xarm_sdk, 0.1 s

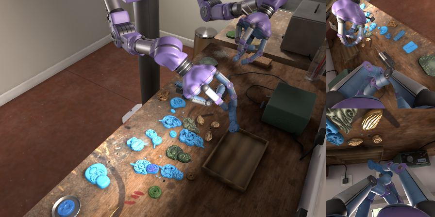R 876 -173 107, 71 42 -57, 8 75 66, 0, tips 0 36 115, 24 -3 181, -3 25 182, 20 0 137. L 704 25 156, 11 -69 -71, -92 -34 19, 0, tips 0 -37 115, -21 1 136, 0 -37 179, -37 1 179. Camera 1265 -659 660, -62 38 -69, 52 85 0
right.set_servo_cartesian([875.9, -173.4, 106.8, 130.9, 29.8, 144.2])
right.set_gripper_position(0)
right.move_thumb(0.0, 36.2, 114.6)
right.move_index(24.2, -2.8, 181.1)
right.move_middle(-3.3, 25.2, 182.0)
right.move_ring(20.1, 0.0, 136.9)
left.set_servo_cartesian([704.2, 25.3, 155.7, 165.1, -42.7, -59.2])
left.set_gripper_position(0)
left.move_thumb(0.0, -36.9, 114.6)
left.move_index(-20.9, 0.9, 136.1)
left.move_middle(0.3, -37.2, 179.0)
left.move_ring(-36.9, 0.5, 179.3)

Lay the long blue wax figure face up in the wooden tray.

right.set_servo_cartesian([888.9, -174.0, 106.5, 124.6, 23.9, 135.3])
right.move_thumb(0.0, 34.4, 121.8)
right.move_index(19.1, 1.1, 178.8)
right.move_middle(0.6, 20.8, 180.2)
right.move_ring(24.9, 0.3, 127.5)
left.move_thumb(0.0, -34.2, 121.2)
left.move_index(-25.0, -0.3, 126.6)
left.move_middle(0.3, -37.3, 178.9)
left.move_ring(-36.9, 0.5, 179.4)
